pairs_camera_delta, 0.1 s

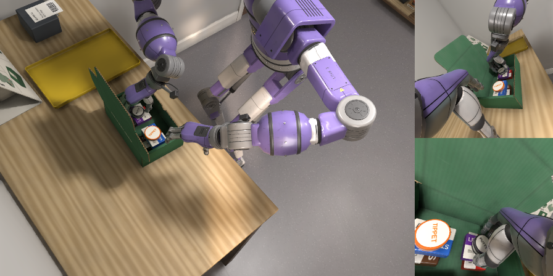R -235 -92 1340, -13 49 86, -96 17 -24, 46, tips 15 17 125, 21 79 126, 4 77 126, -12 73 122. L -56 15 1195, -28 41 87, 89 46 7, 96, tips 15 13 123, 21 -102 125, 4 -107 125, -13 -107 122. Base. Camera 1201, 13 -49 -87

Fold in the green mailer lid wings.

R: position x=+0 y=+0 z=+0 grip=+7 thumb thumb_x=+0 thumb_y=-3 thumb_z=+0 index index_x=+0 index_y=+2 index_z=+0 middle middle_x=+0 middle_y=+4 middle_z=+0 ring ring_x=+0 ring_y=+8 ring_z=+0 | L: position x=+0 y=+0 z=+0 thumb thumb_x=+0 thumb_y=+0 thumb_z=+0 index index_x=+0 index_y=-4 index_z=-1 middle middle_x=+0 middle_y=+1 middle_z=+0 ring ring_x=+0 ring_y=+0 ring_z=+0 | base forward=+0 left=+0 turn_left=+0.0
